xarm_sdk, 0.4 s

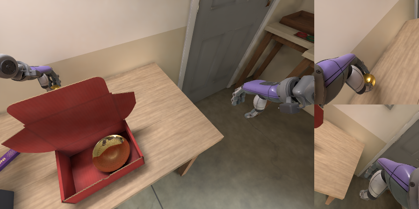R 436 -285 166, 0 0 -100, 94 34 0, 41, tips 15 19 124, 21 75 126, 4 75 126, -13 75 122. L 588 440 111, 0 0 -100, -100 -7 0, 28, tips 15 -25 124, 21 -68 125, 4 -69 125, -12 -64 122. Base. Head 0 52. Camera 155 0 547, 61 0 -79, 0 -100 0
right.set_servo_cartesian([436.4, -285.4, 166.3, -179.8, 0.0, 110.2])
right.set_gripper_position(365)
right.move_thumb(14.6, 18.7, 124.1)
right.move_index(20.9, 74.9, 125.7)
right.move_middle(3.8, 75.0, 125.6)
right.move_ring(-12.7, 75.4, 121.9)
left.set_servo_cartesian([588.3, 440.1, 111.4, 179.9, 0.2, -86.2])
left.set_gripper_position(250)
left.move_thumb(15.2, -25.4, 123.9)
left.move_index(21.2, -68.3, 125.2)
left.move_middle(3.9, -69.1, 125.5)
left.move_ring(-12.4, -63.7, 121.7)
base.move(0.0, 0.0, 0.0)
head.move(-0.1, 52.0)

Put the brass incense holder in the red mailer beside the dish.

right.set_servo_cartesian([434.9, -285.7, 167.0, -179.9, 0.1, 110.1])
right.move_thumb(14.7, 18.4, 124.2)
right.move_index(20.8, 74.3, 125.7)
right.move_middle(3.9, 74.4, 125.6)
right.move_ring(-12.6, 75.0, 121.9)
left.set_servo_cartesian([587.1, 440.1, 112.4, 180.0, 0.2, -86.2])
left.set_gripper_position(121)
left.move_thumb(16.3, -44.5, 118.7)
left.move_index(20.3, -55.9, 121.9)
left.move_middle(4.6, -61.5, 123.2)
left.move_ring(-12.4, -63.6, 121.7)
base.move(-41.9, -12.1, 11.3)
head.move(0.0, 51.9)
